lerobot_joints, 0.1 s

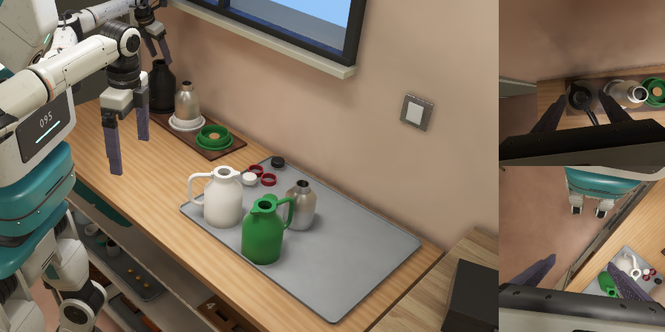R joints 136 17 -99 90 -47 96 -108, 371 -34 435, 0 0 -100, 0 100 0, 128. L joints 89 121 -83 58 -93 75 -2, 64 872 226, 16 31 -94, 88 -48 -1, 80. Torso joints 392. Base. Camera 837 -930 1107, -18 80 -58, 97 25 5
{"right_j1.pos": 135.5, "right_j2.pos": 16.8, "right_j3.pos": -98.8, "right_j4.pos": 89.8, "right_j5.pos": -46.7, "right_j6.pos": 95.6, "right_j7.pos": -108.2, "right_grip.pos": 100, "left_j1.pos": 89.3, "left_j2.pos": 121.1, "left_j3.pos": -83.0, "left_j4.pos": 57.9, "left_j5.pos": -92.7, "left_j6.pos": 75.4, "left_j7.pos": -2.3, "left_grip.pos": 62, "t1.pos": 392.2, "forward.pos": 0.0, "left.pos": 0.0, "turn_left.pos": 0.0}

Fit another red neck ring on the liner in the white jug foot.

{"right_j1.pos": 135.4, "right_j2.pos": 16.9, "right_j3.pos": -98.9, "right_j4.pos": 90.2, "right_j5.pos": -46.8, "right_j6.pos": 95.3, "right_j7.pos": -108.1, "right_grip.pos": 100, "left_j1.pos": 90.4, "left_j2.pos": 123.8, "left_j3.pos": -81.5, "left_j4.pos": 67.2, "left_j5.pos": -94.2, "left_j6.pos": 78.5, "left_j7.pos": 1.3, "left_grip.pos": 51, "t1.pos": 394.1, "forward.pos": 0.0, "left.pos": 0.0, "turn_left.pos": 0.0}
